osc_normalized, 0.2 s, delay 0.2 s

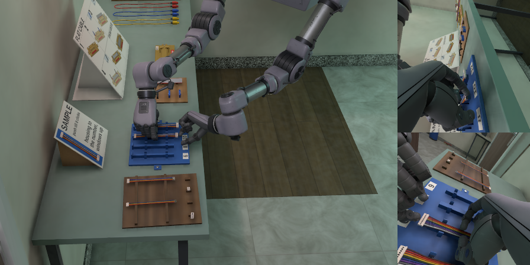R 686 -57 17, -10 9 -99, 83 55 -3, 3, tips 15 32 108, 22 57 110, 5 45 64, -12 42 58, -28 39 52. L 636 25 29, 56 -48 -67, 49 85 -19, 15, tips 15 -25 124, 22 -68 126, 5 -43 74, -11 -40 66, -27 -38 59. Base. Camera 1650 953 1146, -60 -50 -62, -65 76 1

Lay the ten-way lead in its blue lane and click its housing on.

[-0.009, 0.010, 0.008, 0.000, 0.000, 0.000, 1.00, 0.000, 0.000, 0.000, 0.000, 0.000, 0.000, 0.000, 0.000, 0.000, 0.000, 0.000, 0.000, 0.000, 0.000, 0.000, -0.030, 0.031, 0.043, 0.000, 0.000, 0.000, 0.64, 0.000, 0.000, 0.000, 0.003, 0.026, -0.009, 0.000, 0.000, 0.000, 0.000, 0.000, 0.000, 0.000, 0.000, 0.000, 0.000, 0.000, 0.000]
